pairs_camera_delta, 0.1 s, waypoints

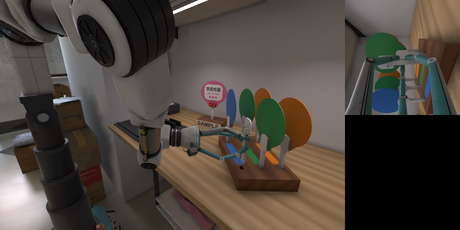R 229 85 505, 100 6 -5, 0 66 75, 21, tips 0 -16 199, 14 7 199, -16 9 200. Base. Camera 1209, -4 -95 -31

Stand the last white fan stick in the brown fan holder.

position x=-4 y=+20 z=+5 rotation rx=+0.0 ry=-0.3 rz=+0.3 grip=-3 thumb thumb_x=+0 thumb_y=+1 thumb_z=+0 index index_x=-1 index_y=+0 index_z=+0 middle middle_x=+4 middle_y=-2 middle_z=-1
